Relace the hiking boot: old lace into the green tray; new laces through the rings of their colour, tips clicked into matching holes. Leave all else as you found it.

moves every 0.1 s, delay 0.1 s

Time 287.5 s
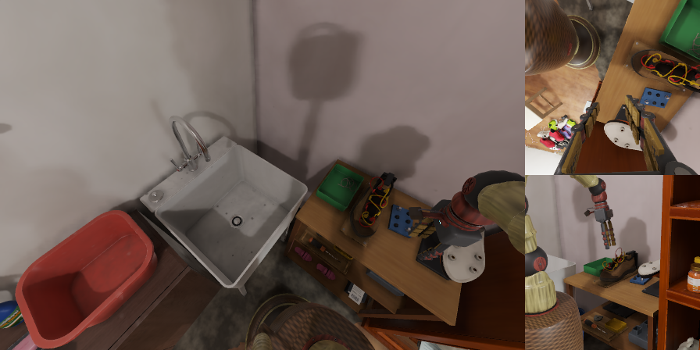C553 R617640291517598496525500597053e549526219 E539554

hold
hold
R501499498
hold
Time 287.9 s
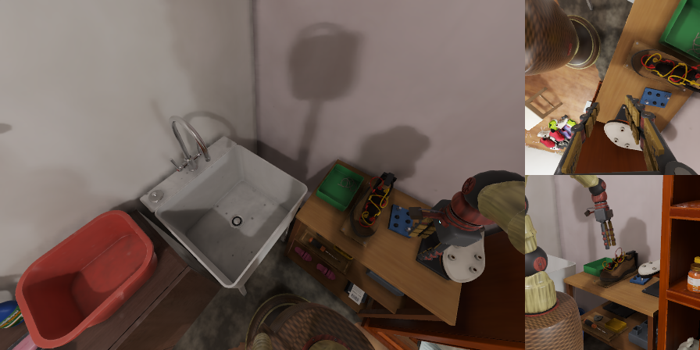C553 R617640291517598495525500597053e549526219 E539554

hold
hold
hold
hold
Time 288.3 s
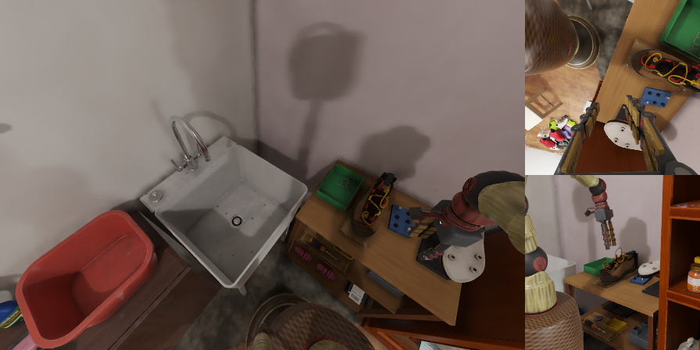C553 R617640291517598495525500597053e549526219 E539554

hold
hold
hold
hold
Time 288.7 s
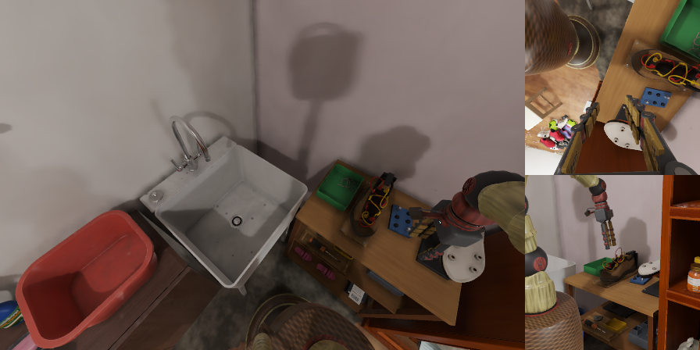C553 R617640291517598495525500597053e549526219 E539554

done
